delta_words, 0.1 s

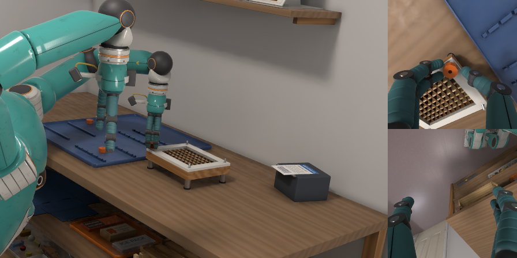R -133 368 1245, 0 100 0, -20 0 98, 126, tips 0 -75 146, 12 74 147, -12 74 147. L -62 552 1845, 0 100 0, 2 0 100, 28, tips 0 23 145, 12 -22 146, -12 -22 147. Base. Camera 637, 3 26 96, 99 -11 0

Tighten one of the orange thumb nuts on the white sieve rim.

R right 0 L left 1 near 1 ccw 25 close 9t500496500i500504500m500504500 B500500500
